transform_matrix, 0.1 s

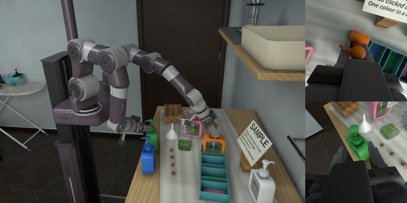R 291 -77 167, 33 80 -50, 92 -38 0, 56. L 638 -59 145, 50 10 -86, 19 -98 -1, 31. Base. Camera 518 -1069 742, -16 90 -40, 99 17 -3
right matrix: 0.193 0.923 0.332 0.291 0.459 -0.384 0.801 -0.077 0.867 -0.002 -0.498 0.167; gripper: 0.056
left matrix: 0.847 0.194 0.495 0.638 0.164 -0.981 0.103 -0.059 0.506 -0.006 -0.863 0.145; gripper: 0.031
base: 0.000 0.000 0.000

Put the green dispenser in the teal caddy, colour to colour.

right matrix: 0.192 0.923 0.332 0.291 0.460 -0.384 0.801 -0.077 0.867 -0.001 -0.498 0.167
left matrix: 0.848 0.193 0.494 0.639 0.166 -0.981 0.099 -0.059 0.504 -0.002 -0.864 0.145; gripper: 0.021
